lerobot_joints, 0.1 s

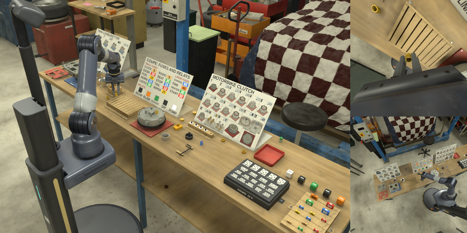R joints -34 37 81 1 62 -19, 453 275 126, -1 2 -100, 79 -61 -2, 18. Torso joints 528. Base. Camera -565 -1216 1099, 60 58 -55, 70 -72 0
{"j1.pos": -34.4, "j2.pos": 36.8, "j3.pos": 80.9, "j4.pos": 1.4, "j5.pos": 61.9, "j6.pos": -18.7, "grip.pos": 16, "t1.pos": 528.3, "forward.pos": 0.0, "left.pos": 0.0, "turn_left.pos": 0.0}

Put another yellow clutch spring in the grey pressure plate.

{"j1.pos": -27.4, "j2.pos": 33.8, "j3.pos": 84.8, "j4.pos": 0.6, "j5.pos": 61.6, "j6.pos": -23.4, "grip.pos": 0, "t1.pos": 528.3, "forward.pos": -0.1, "left.pos": -0.1, "turn_left.pos": 0.0}
